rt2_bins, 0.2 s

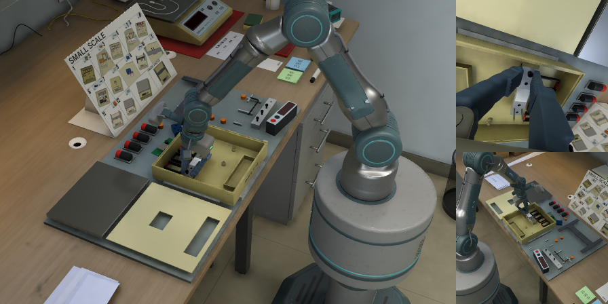R 522 181 71, 18 -1 -98, 98 2 18, 18. Base. Camera -149 1273 1259, 33 -67 -66, -89 -45 1

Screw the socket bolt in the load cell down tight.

0 131 132 130 131 174 60 205 128 128 128
